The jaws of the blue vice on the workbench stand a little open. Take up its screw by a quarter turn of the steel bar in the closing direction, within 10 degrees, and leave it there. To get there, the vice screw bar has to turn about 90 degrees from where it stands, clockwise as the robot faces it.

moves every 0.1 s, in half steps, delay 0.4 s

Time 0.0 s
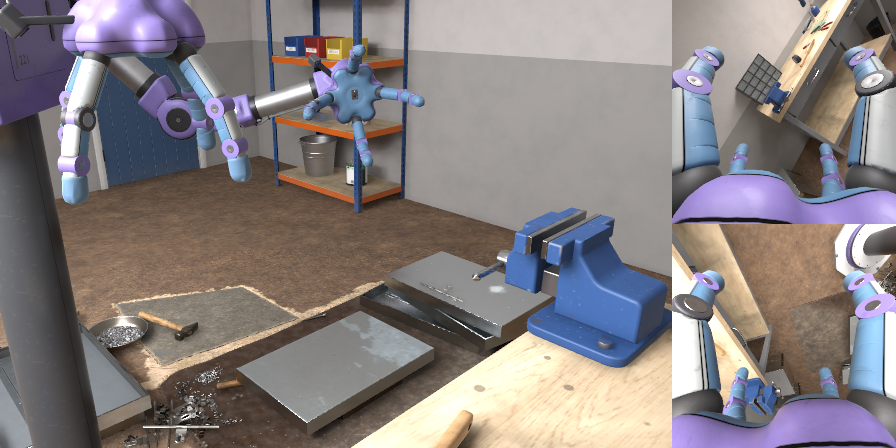C520 R450539409500600500536500593195t500390679i609500679m500609679r391500679 L514550548513507401401508488195t500610679i610500679m500390679r390500679

hold
R510512498505498497500
R523534491514494491500
R533556486520490486500
R540570486526488481500
R542574486529490477500
R542576486530492475500
R538574486529496473500
R534572488526498472500
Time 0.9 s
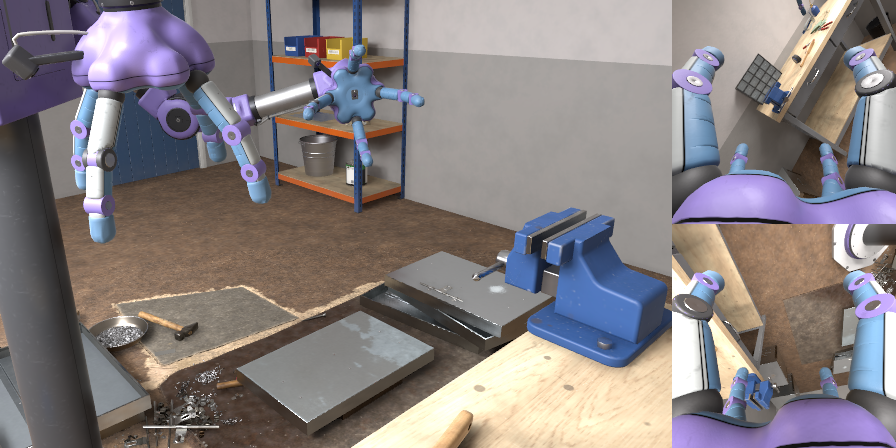C520 R456549407508599514530484594195t500390679i609500679m500609679r391500679 L514550548513507401401508488195t500610679i610500679m500390679r390500679

R531570490525500468500
R529568491522502467500
R525566492521504466500
R521562497519506465500
R519560502517508465500
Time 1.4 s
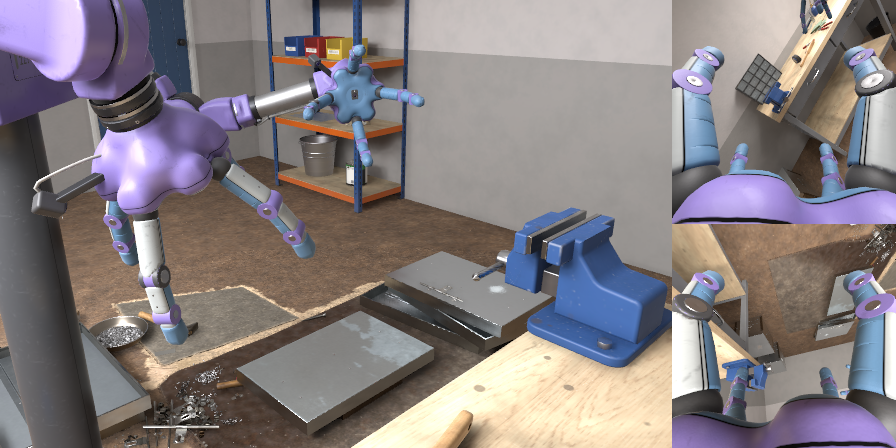C520 R466568405530587539518455587195t500390679i609500679m500609679r391500679 L514550548513507401401508488195t500610679i610500679m500390679r390500679

R518558509516510464500
R517554512512512465500
R511552510509516467500
R509548514506518466500
R509548523502520468500
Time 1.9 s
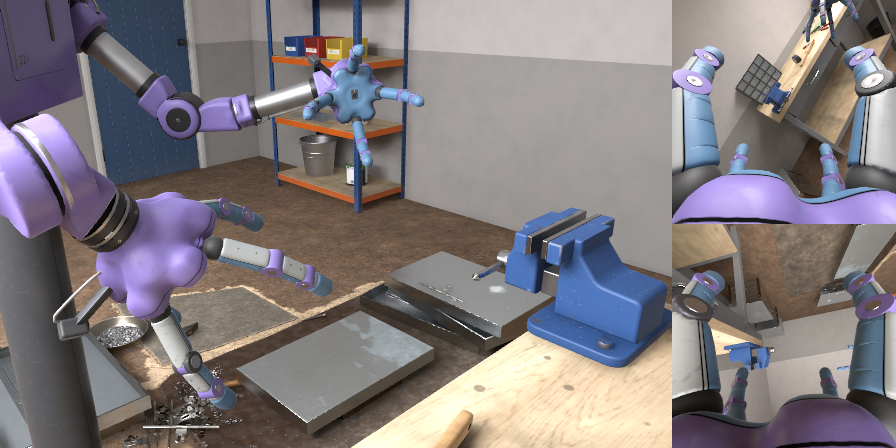C520 R471582405553569550506438579195t500390679i609500679m500609679r391500679 L514550548513507401401508488195t500610679i610500679m500390679r390500679

R510546526499524470500
R511544528495526471500
R516542528492528473500
R520536528487530477500
R525530528482532482500
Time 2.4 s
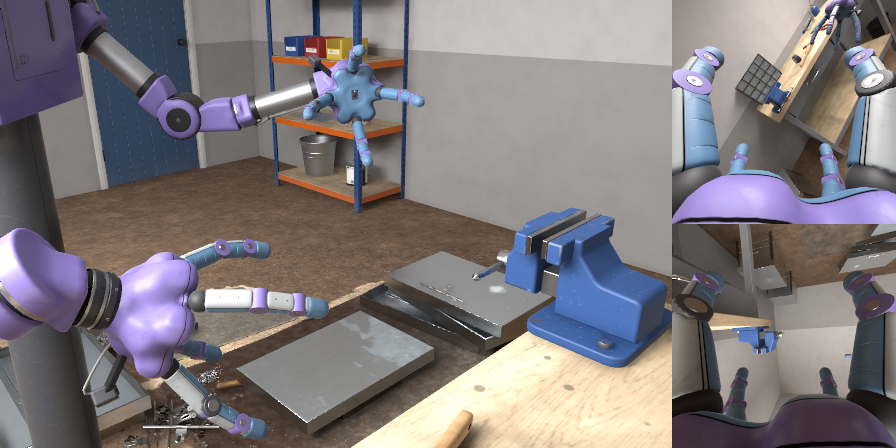C520 R475594409577546543498433575195t500390679i609500679m500609679r391500679 L514550548513507401401508488195t500610679i610500679m500390679r390500679

R528526531481532487500
R532520534479532492500
R537510536479532497500
R540504538479530503500
R543498539479528508500
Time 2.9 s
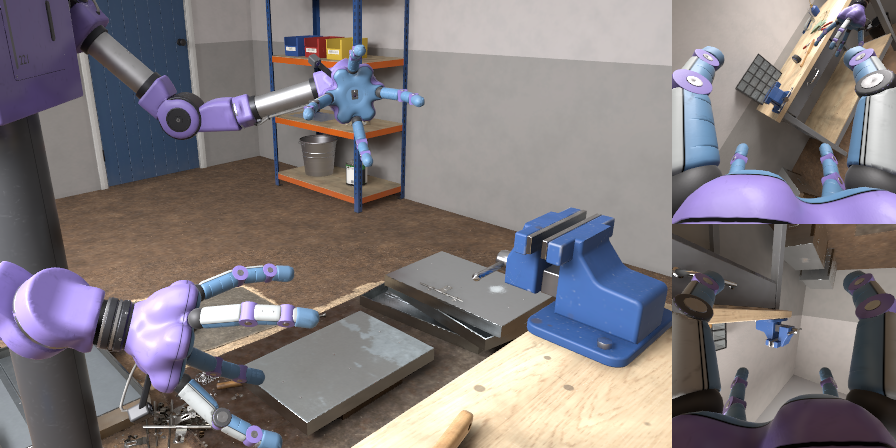C520 R481605415594531513507444582195t500390679i609500679m500609679r391500679 L514550548513507401401508488195t500610679i610500679m500390679r390500679

R546490540481528511500
R550482540484526517500
R554478543486522522500
R555476547491516527500
R557472550492512530500
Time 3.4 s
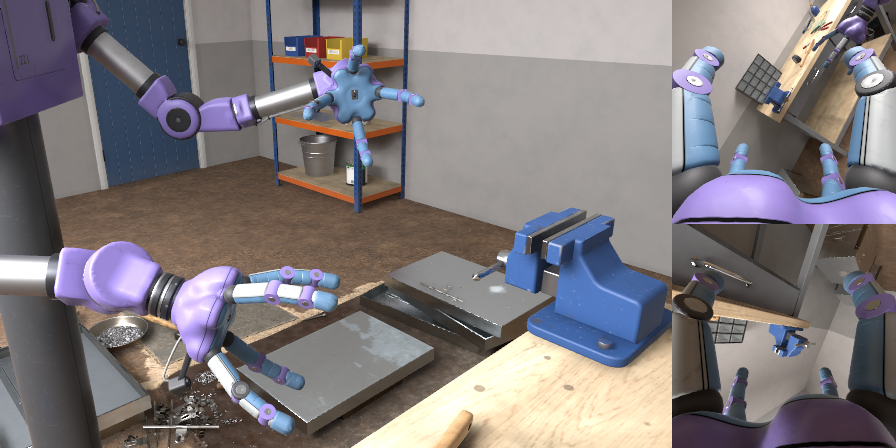C520 R490606422593533485529459587195t500390679i609500679m500609679r391500679 L514550548513507401401508488195t500610679i610500679m500390679r390500679

R559470554497506535500
R562468557498502537500
R563464558500496538500
R562460561500492538500
R562458559500490538500
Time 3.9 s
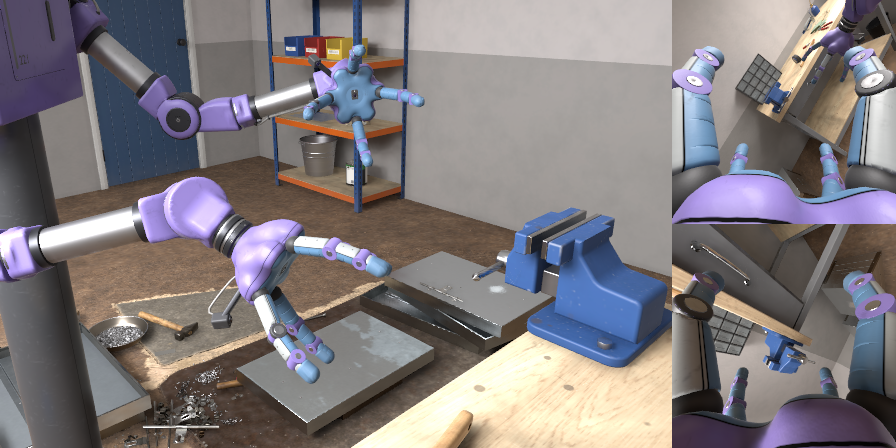C520 R506600435578553467550479584195t500390679i609500679m500609679r391500679 L514550548513507401401508488195t500610679i610500679m500390679r390500679

R555460556498492534500
R542464546498494528500
R527474534498496519500
R514488515
R504498503499500503500
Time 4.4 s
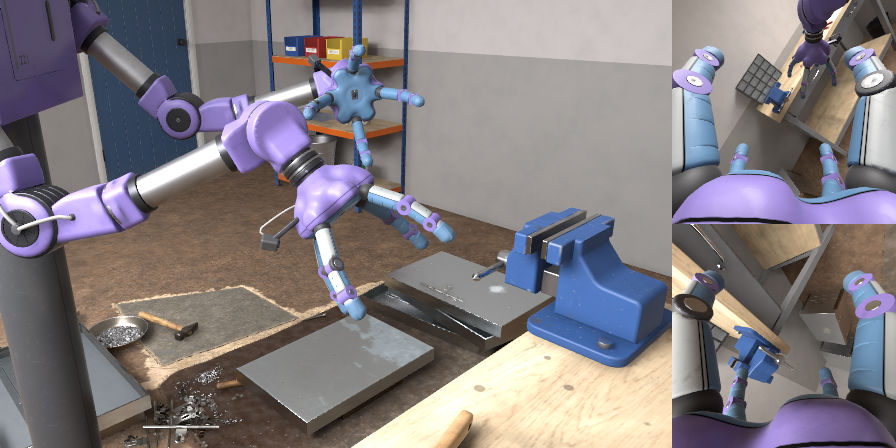C520 R520591450561574471548494587195t500390679i609500679m500609679r391500679 L514550548513507401401508488195t500610679i610500679m500390679r390500679

hold
hold
R513512485
R526524470502502499500
R533536462
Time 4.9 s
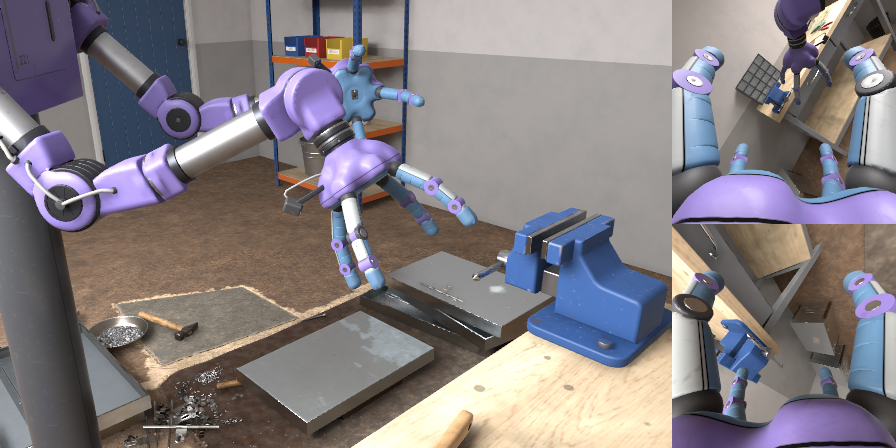C520 R525587456553580471547502588195t500390679i609500679m500609679r391500679 L514550548513507401401508488195t500610679i610500679m500390679r390500679

R530542466
R523552474
R517554479
R509554487
R506552493
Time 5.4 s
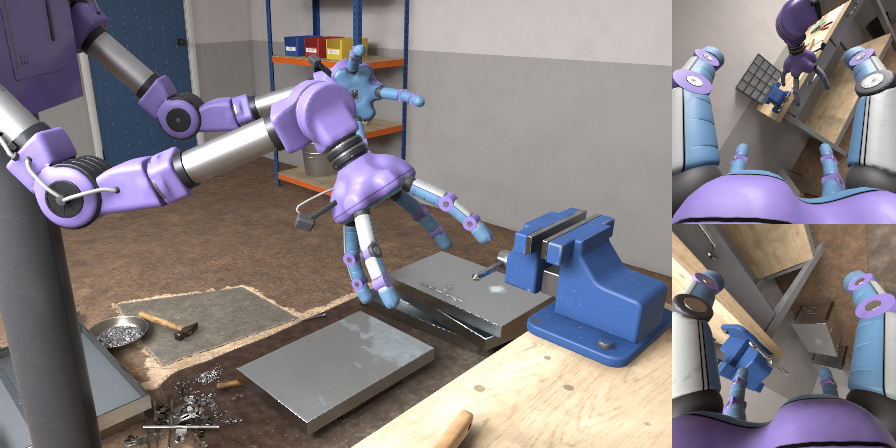C520 R530593450552580471547501588195t500390679i609500679m500609679r391500679 L514550548513507401401508488195t500610679i610500679m500390679r390500679

R501550497
R500546500
R503546505
R509550509r504500502
R513546514r506501503
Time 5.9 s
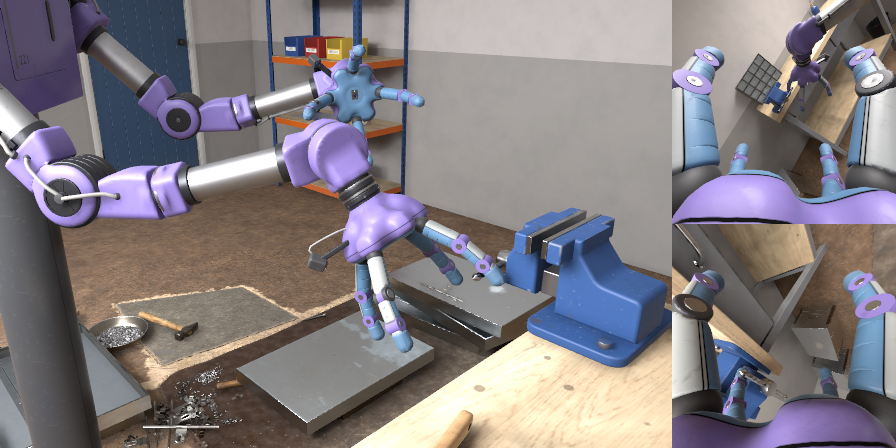C520 R534608446553580471547501588195t500390679i609500679m500609679r388500678 L514550548513507401401508488195t500610679i610500679m500390679r390500679

R515542517r507501503
R518536520r508502503
R520532524r508502503
R522526527r508502503
R518522529r508503503
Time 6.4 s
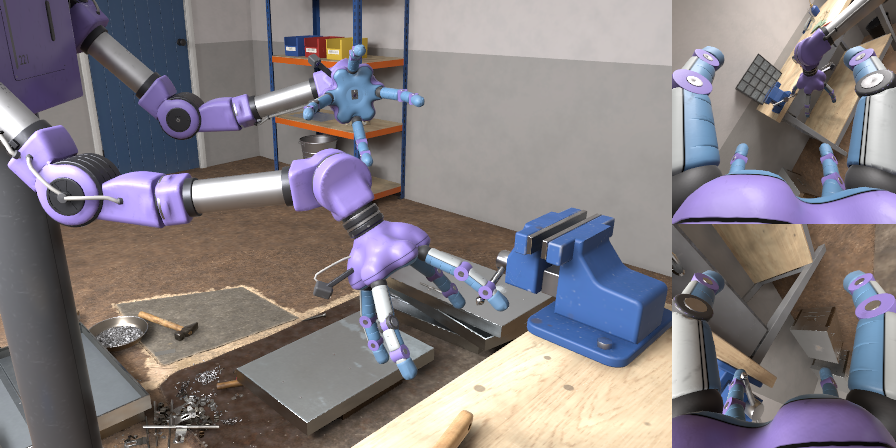C520 R536619448553579471548501588195t500390679i609500679m500609679r386499677 L514550548513507401401508488195t500610679i610500679m500390679r390500679

R517514527
R514508524498498501500r506504502
R510502515
hold
Rr502504501
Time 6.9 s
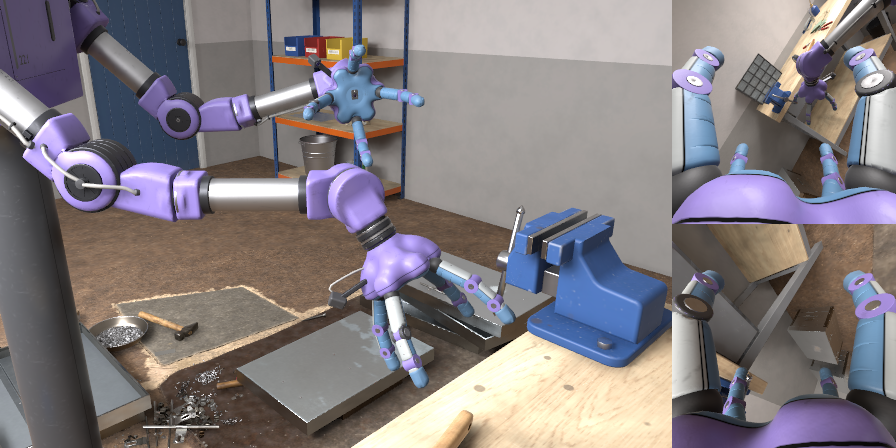C520 R541625454553580471548500588195t500390679i609500679m500609679r391498679 L514550548513507401401508488195t500610679i610500679m500390679r390500679

R499500503
R497498504r500503500
R481488507r500502500
R462474514498498501500r499502500
R443464520
R433460527r498499499
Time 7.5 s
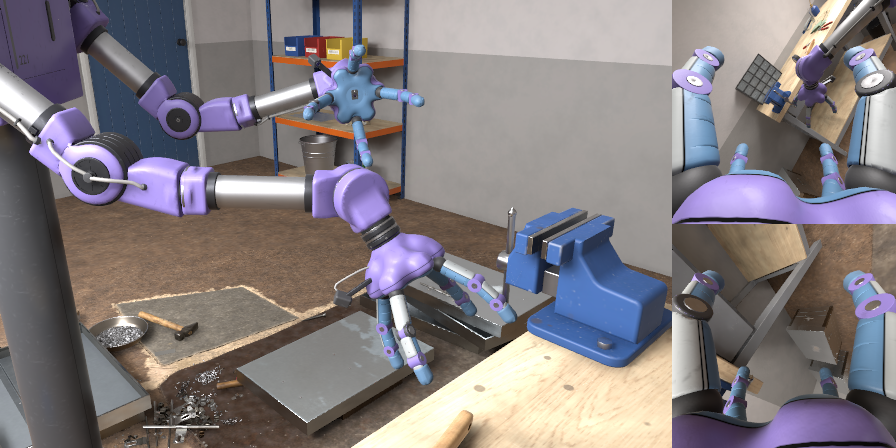C520 R542625455553580470548501588195t500390679i609500679m500609679r393501680 L514550548513507401401508488195t500610679i610500679m500390679r390500679

R426460535r498498499
R423460539r498498499
R431466537
R447476532
R471486518
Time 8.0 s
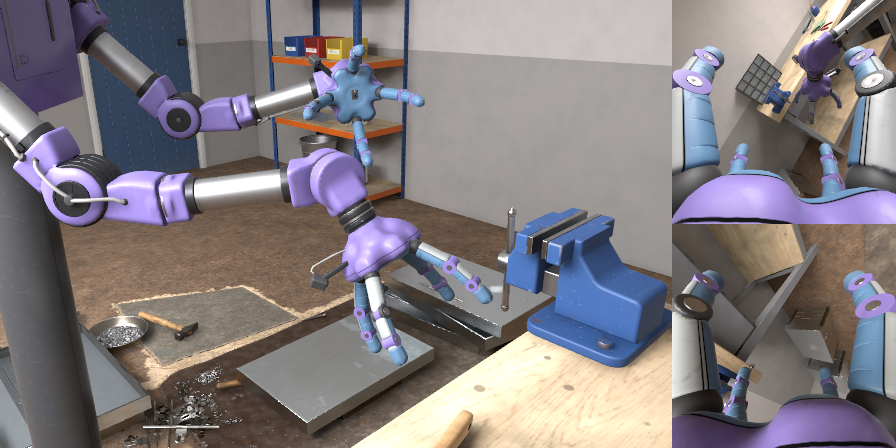C520 R530617461553579471547501588195t500390679i609500679m500609679r392502680 L514550548513507401401508488195t500610679i610500679m500390679r390500679

hold
hold
hold
R500500500
hold
